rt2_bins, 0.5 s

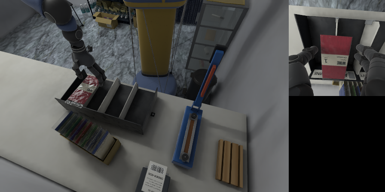R 606 -325 144, 11 -3 -99, 25 97 -1, 114, tips 0 -69 177, 15 67 178, -15 67 178. Base. Camera 1087 39 756, -53 -9 -84, -9 100 -5

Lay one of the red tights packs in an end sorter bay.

0 115 132 124 128 128 128 63 128 128 128 128 128 128 128 128 128 128 128 128
